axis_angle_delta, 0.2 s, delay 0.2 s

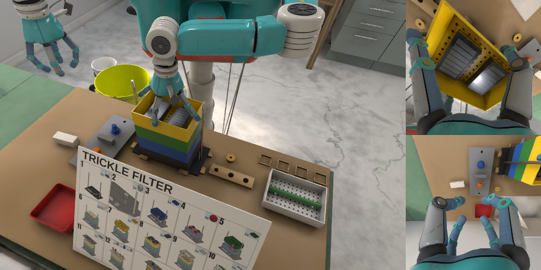R 337 -363 336, 1 0 -100, 91 40 1, 44, tips 0 -29 123, 29 0 123, 0 28 123, -29 0 123. L 360 -93 222, 1 -1 -100, 89 -46 1, 118, tips 0 65 123, 95 0 110, 0 -66 123, -96 0 109. Base. Camera 860 -15 702, -65 3 -76, -1 100 5

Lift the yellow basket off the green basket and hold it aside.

right position: 0.0 0.0 0.0; thumb: 0.0 0.0 0.0; index: 0.0 0.0 -0.1; middle: 0.0 0.0 0.0; ring: 0.0 0.0 0.0
left position: 0.0 0.0 1.1; gripper: 10.0; thumb: 0.0 -3.3 0.1; index: -0.7 0.0 0.6; middle: 0.0 5.0 -0.2; ring: 0.8 0.0 0.6
base: 0.0 0.0 0.0
